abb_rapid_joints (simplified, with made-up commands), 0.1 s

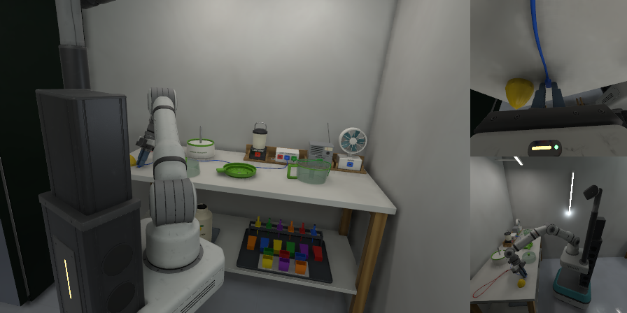R joints -53 52 64 24 84 -134, 364 550 20, -50 1 -87, 0 -100 -1, 12. Torso joints 331. Base. Camera -384 -485 452, 79 53 -30, 57 -82 6
MoveAbsJ [-52.9,51.7,63.9,23.8,83.7,-133.6], v10, fine, tool0;
g_MoveTo 12.2;
Set_torso [331.4];
Set_base [0.0,0.0,0.0];

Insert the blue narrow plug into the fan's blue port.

g_MoveTo 11.2;
Set_base [0.1,0.0,0.0];
